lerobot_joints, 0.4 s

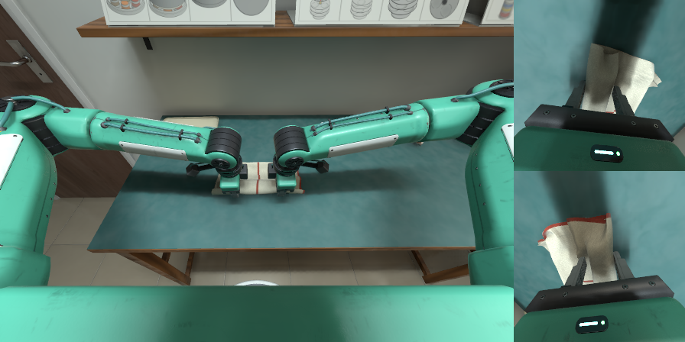R joints 97 31 -105 124 76 -78 4, 472 -76 802, 20 0 -98, -98 -2 -20, 52. L joints 92 31 -100 124 74 -82 7, 468 68 803, 21 -1 -98, 98 2 21, 52. Torso joints 495. Base. Head 0 50. Camera 132 0 1281, 64 0 -77, 0 -100 0
{"right_j1.pos": 96.7, "right_j2.pos": 30.6, "right_j3.pos": -105.1, "right_j4.pos": 123.8, "right_j5.pos": 76.0, "right_j6.pos": -78.0, "right_j7.pos": 4.0, "right_grip.pos": 47, "left_j1.pos": 91.9, "left_j2.pos": 30.8, "left_j3.pos": -99.8, "left_j4.pos": 124.3, "left_j5.pos": 73.9, "left_j6.pos": -82.0, "left_j7.pos": 6.7, "left_grip.pos": 47, "t1.pos": 495.0, "forward.pos": 0.0, "left.pos": 0.0, "turn_left.pos": 0.0, "pan.pos": -0.1, "tilt.pos": 50.1}

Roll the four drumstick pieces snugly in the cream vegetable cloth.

{"right_j1.pos": 97.1, "right_j2.pos": 30.4, "right_j3.pos": -105.7, "right_j4.pos": 126.3, "right_j5.pos": 71.3, "right_j6.pos": -78.6, "right_j7.pos": 7.6, "right_grip.pos": 39, "left_j1.pos": 92.3, "left_j2.pos": 30.4, "left_j3.pos": -100.6, "left_j4.pos": 126.6, "left_j5.pos": 69.6, "left_j6.pos": -83.0, "left_j7.pos": 10.1, "left_grip.pos": 39, "t1.pos": 494.9, "forward.pos": 0.1, "left.pos": 0.1, "turn_left.pos": 0.0, "pan.pos": -0.1, "tilt.pos": 49.9}
